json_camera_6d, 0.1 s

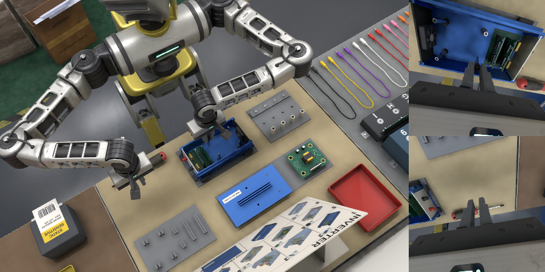R -192 139 1112, 7 46 89, -85 50 -19, 11. L 12 5 1226, 6 45 89, -85 49 -19, 13. Base. Camera 1155, -7 -46 -89
{"right": {"position": [-0.192, 0.139, 1.112], "rotation": [0.526, 0.737, -0.424, -0.848, 0.495, -0.190], "gripper": 0.011}, "left": {"position": [0.012, 0.005, 1.226], "rotation": [0.525, 0.743, -0.415, -0.849, 0.493, -0.191], "gripper": 0.013}, "base": [0.000, 0.000, 0.000]}

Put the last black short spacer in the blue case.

{"right": {"position": [-0.192, 0.139, 1.112], "rotation": [0.526, 0.737, -0.424, -0.848, 0.495, -0.190], "gripper": 0.011}, "left": {"position": [0.013, 0.011, 1.238], "rotation": [0.525, 0.743, -0.416, -0.849, 0.493, -0.191], "gripper": 0.000}, "base": [0.000, 0.000, 0.000]}
